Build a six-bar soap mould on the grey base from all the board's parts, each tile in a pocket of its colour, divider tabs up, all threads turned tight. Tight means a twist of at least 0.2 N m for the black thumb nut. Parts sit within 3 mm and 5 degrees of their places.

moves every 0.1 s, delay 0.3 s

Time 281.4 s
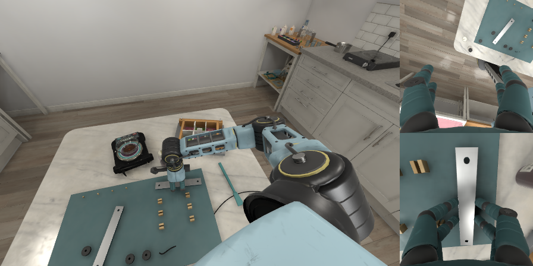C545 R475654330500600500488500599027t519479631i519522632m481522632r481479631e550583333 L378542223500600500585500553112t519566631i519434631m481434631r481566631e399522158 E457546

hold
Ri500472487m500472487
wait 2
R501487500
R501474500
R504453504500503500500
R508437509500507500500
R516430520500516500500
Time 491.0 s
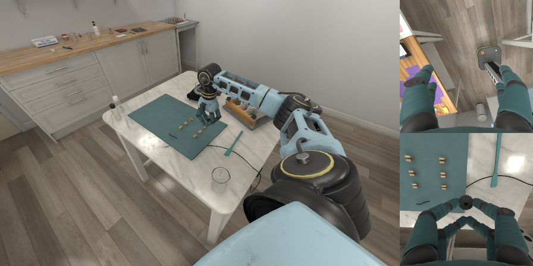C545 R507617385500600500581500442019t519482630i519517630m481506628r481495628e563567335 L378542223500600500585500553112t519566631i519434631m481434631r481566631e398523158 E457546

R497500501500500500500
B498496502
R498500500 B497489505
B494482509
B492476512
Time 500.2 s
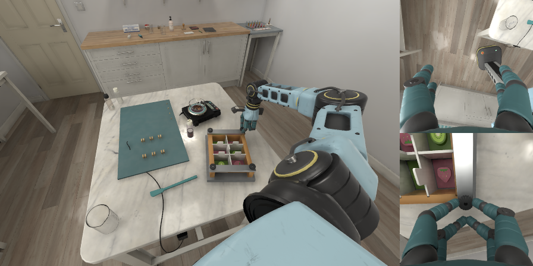C545 R556636395500600500502500600019t518481630i519517630m481506628r481495628e581557326 L378542223500600500585500553112t519566631i519434631m481434631r481566631e399523158 E457546

R498500492500547500500
R497499490500561500500
R494500490500570500500t501515495i500475488m500485492r500516491
R493500491500574500500
R491500492500575500500
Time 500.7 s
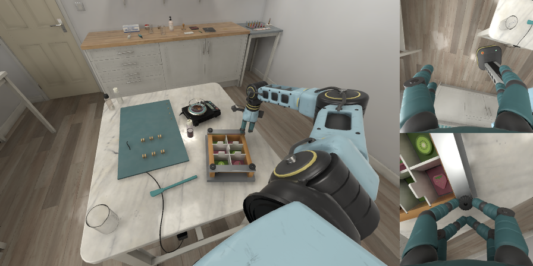C545 R556637393500600500537500593019t518481630i519517630m481506628r481495628e581557326 L378542223500600500585500553112t519566631i519434631m481434631r481566631e399523158 E457546

R490500494500575500500
R489500497500575500500
R488500499500576500500
R489500502500576500500
R490500504500576500500
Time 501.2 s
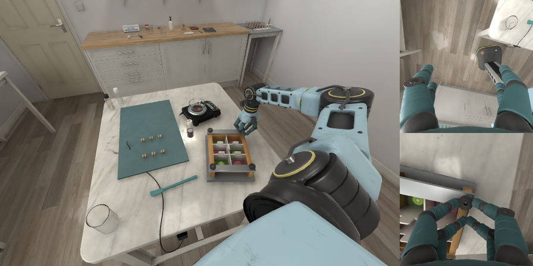C545 R553637390500600500599500514019t519481631i519517630m481506628r481495628e583555325 L378542223500600500585500553112t519566631i519434631m481434631r481566631e399522158 E457546

R491500506500575500500
R493500508500575500500
R495500509500575500500t500514495i499476488m500486492r500515492
R497500510500575500500
R500500510500576500500
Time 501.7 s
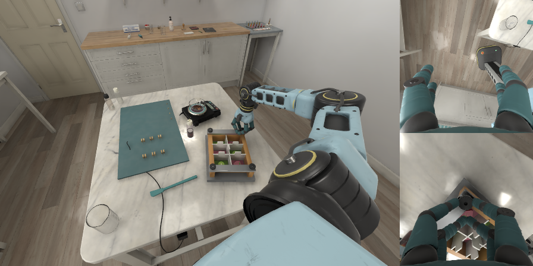C545 R549637392500600500559500419019t519481631i519517630m481506628r481495628e581558326 L378542223500600500585500553112t519566631i519434631m481434631r481566631e399522158 E457546

R502500510500576500500
R504500509500575500500
R506500508500575500500e494502503
R508500506500575500500
R510500504500575500500
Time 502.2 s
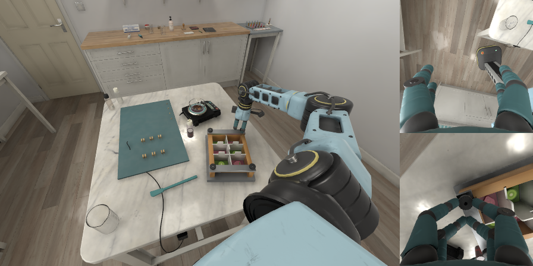C545 R548637396500600500456500410019t519481631i519517630m481506628r481495628e577562328 L378542223500600500585500553112t519566631i519434631m481434631r481566631e399523158 E457546

R511500502500575500500
R511500500500576500500
R511500497500576500500t500516494i499476488m500485491r500516490
R510500495500572500500
R507500496500551500500
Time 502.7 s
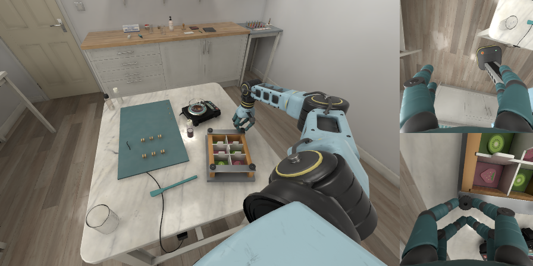C545 R552638399500600500400499495019t519481631i519516630m481506628r481495628e576563329 L378542223500600500585500553112t519566631i519434631m481434631r481566631e399523158 E457546

R504499497500528500500
Ri499475487m500484491
hold
hold
hold
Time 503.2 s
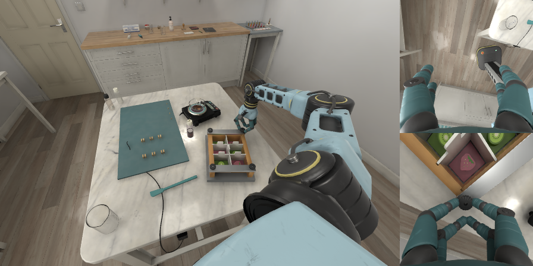C545 R555638398499600500425500566019t518481630i519516630m481506628r481495628e578561328 L378542223500600500585500553112t519566631i519434631m481434631r481566631e399523158 E457546

R500498499500497500500t500508498i499487495m500492496r500509496
R500497500500492500500t500499500i500499500m500501500r500501500
R498497501501479500500t500498500i500502500m500502500r500498500
R496497502501464500500t500496500i500504500m500504500r500496500
R493498502501448500500t500495500i500505500m500510501r500488501
R491499501500437500500t500495500i500506500m500512502r500487502
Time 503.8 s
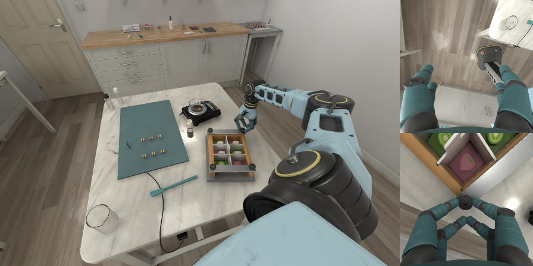C545 R555637398500600499424500565021t519480631i519517630m481507628r481494628e578561328 L378542223500600500585500553112t519566631i519434631m481434631r481566631e399523158 E457546

R489499500500431500500t500499500i500503500m500511502r500488502
R489499498500429500500t500502500m500508502r500492501
R489499496501428500500t500502500r500495501
R490499493501428500500i500500501m500503501
R492499491500428500500
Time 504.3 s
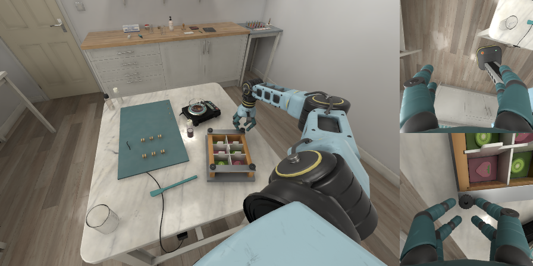C545 R552637399500600500400500499034t519474631i519524630m481518630r481482630e576563329 L378542223500600500585500553112t519566631i519434631m481434631r481566631e399523158 E457546

R494499489500428500500
R496499488500428500500r500499500
R498499488500427500500
R500499488500427500500
R502499488500428500500
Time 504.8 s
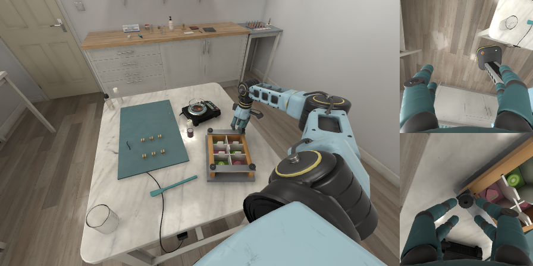C545 R548637397500600500449500414032t519476631i519524631m481523631r481477631e577562328 L378542223500600500585500553112t519566631i519434631m481434631r481566631e399523158 E457546

R505499488500428500500
R507500489500428500500
R509499491500428501500
R510500492500428500500
R511499495500428500500
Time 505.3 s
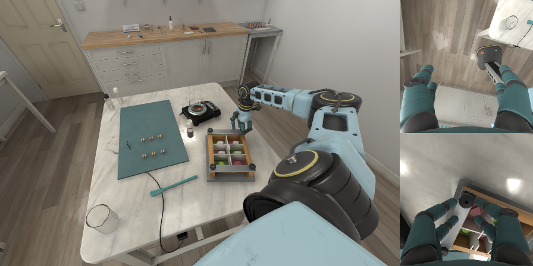C545 R548637392500600500549500413032t519476631i519524631m481523631r481477631e580558326 L378542223500600500585500553112t519566631i519434631m481434631r481566631e399523158 E457546

R512499497500427500500
R511499500500427500500
R511499502500427500500
R510499504500428500500
R510499506500428500500
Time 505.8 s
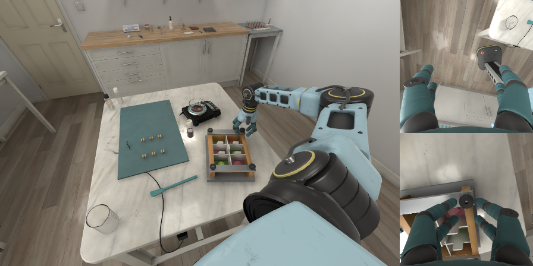C545 R552637390500600500600500497032t519476631i519524631m481523631r481477631e583555325 L378542223500600500585500553112t519566631i519434631m481434631r481566631e399523158 E457546

R508500508500428500500
R506500509500431500500
R503500506500450500500
hold
hold
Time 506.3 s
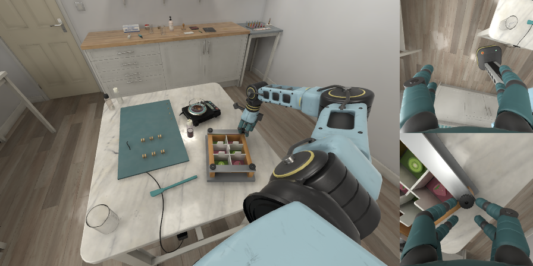C545 R556637392500600500553500585032t519476631i519524631m481523631r481477631e582555325 L378542223500600500585500553112t519566631i519434631m481434631r481566631e399523158 E457546

R500499499
hold
hold
Rt500504500i500494500m500495500r500505500
hold
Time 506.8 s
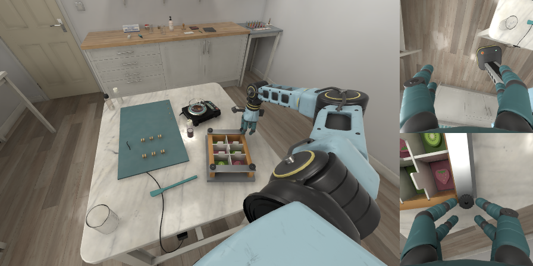C545 R557637394500600500513500599032t519476631i519524631m481523631r481477631e581557326 L378542223500600500585500553112t519566631i519434631m481434631r481566631e399523158 E457546

Rt500504500i500494500m500495500
Rt500504500i500495500m500495500r500505500
Rt500504500i500499499
Rt500508497i500485494m500488495r500512495
Rt500517493i500471486m500476488r500524488
Rt500522489i500464480m500470482r500529483
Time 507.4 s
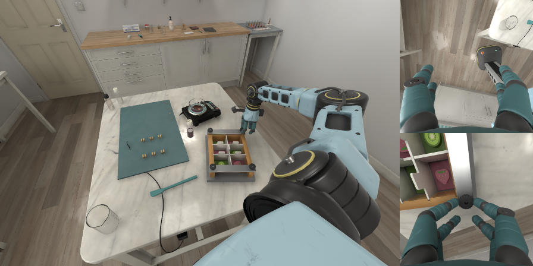C545 R557637394500600500513500599023t519480631i519519632m481518631r481482631e581557326 L378542223500600500585500553112t519566631i519434631m481434631r481566631e399523158 E457546

R500498498500507500500t500520490i500466481m500480487r500520488
R499498495500520500500t500521491i500466482m500481489r500518490
R498498493500538500500t500520492i500467483m500482490
R496498491500554500500
R494498490500565500500m500483490r500517490
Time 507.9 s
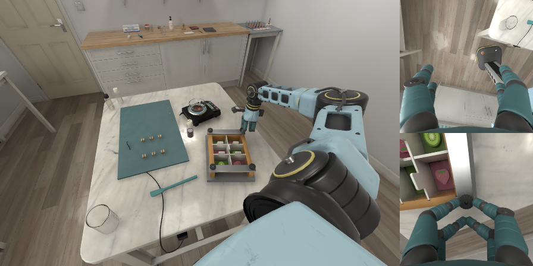C545 R557637394500600500514500599019t519483630i519517631m481505626r481494626e581557326 L378542223500600500585500553112t519566631i519434631m481434631r481566631e399523158 E457546

R492498490500571500500t500519492i500469484r500516491
R490499492501573500500t500518492i500470485m500485491r500515492
R489499494501574500500t500517493i500471486m500486492r500514493
R488499496500574501500
R488499499500574501500r500514493
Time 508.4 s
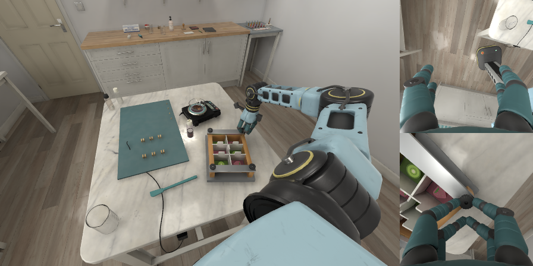C545 R555637391500600500577500564019t518483630i519517631m481505627r481494627e582555325 L378542223500600500585500553112t519566631i519434631m481434631r481566631e399523158 E457546

R488499502500574501500i500472487m500487493r500513493
R489498504500574500500t500516494
R490498506500574500500
R492499508500574500500
R494499509500574500500t500515494i500473488m500488494r500512494e491507506
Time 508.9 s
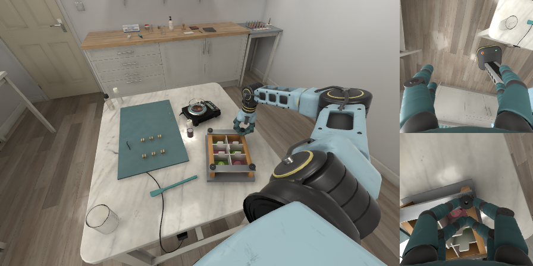C545 R550637390500600500593500464019t518483630i519518631m481505627r481494627e582556325 L378542223500600500585500553112t519566631i519434631m481434631r481566631e399523158 E457546

R496499510500574500500e490508506
R499499510500574500500i500474488r500511494e490507507
R501499510500574499500m500489494
R504499510500574499500
R506499508501574499500
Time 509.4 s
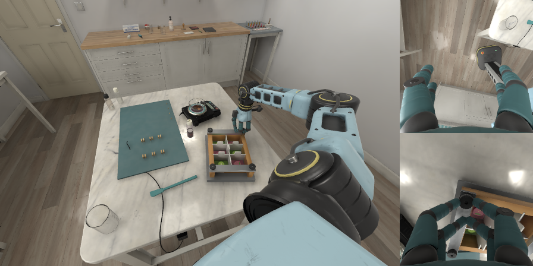C545 R547637394499600499515500401019t518483630i519518631m481505627r481494627e579560327 L378542223500600500585500553112t519566631i519434631m481434631r481566631e399522158 E457546

R508499507501574500500
R509499505501574500500
R511499503500575500500
R511499500500575500500
R512499498500574500500
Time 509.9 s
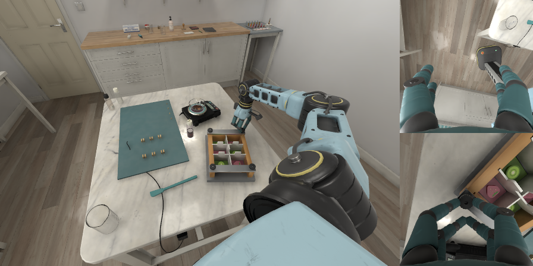C545 R549637398500600500421500439019t518482630i519517631m481505627r481494627e576562329 L378542223500600500585500553112t519566631i519434631m481434631r481566631e399523158 E457546

R511499496500574500500
R509499495500561500500
R505499496500539500500
hold
hold
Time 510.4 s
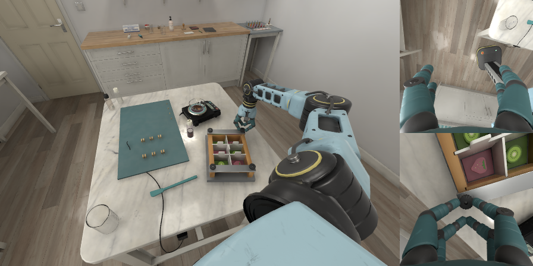C545 R554637399500600500408500539019t518482630i519517631m481505627r481494627e577562328 L378542223500600500585500553112t519566631i519434631m481434631r481566631e399523158 E457546

hold
hold
R500499499500498500500t501512496i499480492m500491495r500509496
R499499500500493500500t500504499i500493498m500497499r500503499
R497499501500479500500t500499500i500501500m500501500r500499500
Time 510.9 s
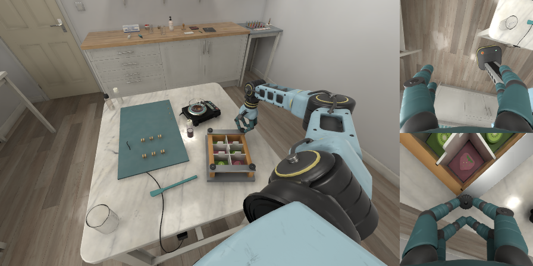C545 R555637398500600500426500567019t518482630i519517631m481505627r481494627e578561328 L378542223500600500585500553112t519566631i519434631m481434631r481566631e399523158 E457546

R495499502500463500500t500497500i500503500m500503500r500497500
R493499502500448500500t500496500i500505500m500505500r500495500
R491499502501437500500t500495500i500506499m500512502r500489502
R489499500501431500500t500495500i500504500m500513503r500488503
R488499497501429500500t500499500i500502500m500511503r500489503
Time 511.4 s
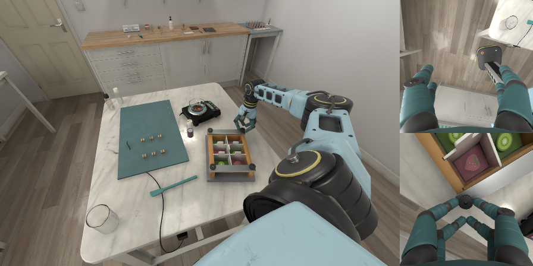C545 R554637399499600500411500545025t518479631i519520632m481508628r481492627e577562328 L378542223500600500585500553112t519566631i519434631m481434631r481566631e399523158 E457546

R489499495500428500500t500501500m500507502
R491499493500428500500t500502500m500504501r500496501
R492499491500428500500
R494499490500428500500
R496499489501427500500m500501500r500499500
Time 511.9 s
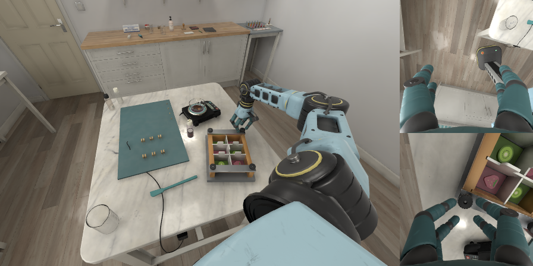C545 R550637398500600500413500451033t518476631i519524631m481521631r481478631e576563329 L378542223500600500585500553112t519566631i519434631m481434631r481566631e399523158 E457546

R498499488501427500500
R500499487500428500500
R502499487500428500500
R505499488500428500500
R507499489500428500500
